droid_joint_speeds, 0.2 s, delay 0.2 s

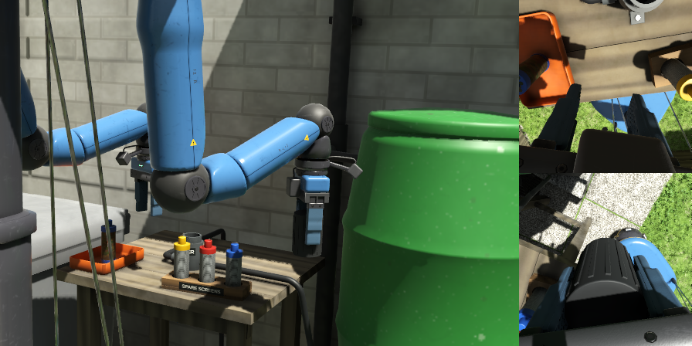R joints 30 -3 117 0 -114 -152, 360 -379 989, 0 0 -100, -85 -53 0, 59. L joints -22 14 92 0 -106 -4, 489 56 966, 0 1 -100, -42 -91 -1, 52. Torso joints 815. Base. Camera -794 -678 1297, 93 33 -16, 34 -94 4

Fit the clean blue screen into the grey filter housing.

[0.00, 0.00, 0.00, 0.00, 0.00, 0.00, 0.48, -0.46, 0.23, -0.34, 0.00, 0.11, 0.46, 0.45, 0.000, 0.000, 0.000, 0.00]
